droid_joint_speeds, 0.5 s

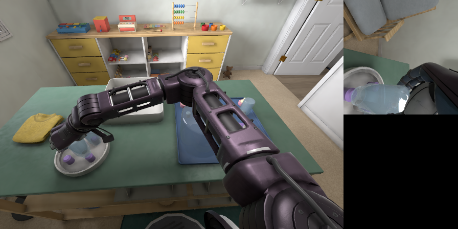R joints 89 14 -95 101 69 -40 -23, 477 167 158, 54 17 -82, -30 95 -1, 44, tips 12 11 104, 18 68 105, 3 67 106, -10 65 102, -23 63 92. Torso joints 594. Base. Head -24 47. Camera 125 -32 550, 62 -27 -73, -40 -92 0

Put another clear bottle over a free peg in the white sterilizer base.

[-0.01, -0.03, -0.04, -0.06, 0.02, 0.07, -0.04, 0.64, 0.000, 0.000, 0.000, 0.000, 0.000, 0.000, 0.000, 0.000, 0.000, 0.000, 0.000, 0.000, 0.000, 0.000, 0.000, -0.003, 0.000, 0.000, 0.000, 0.00, 0.00]
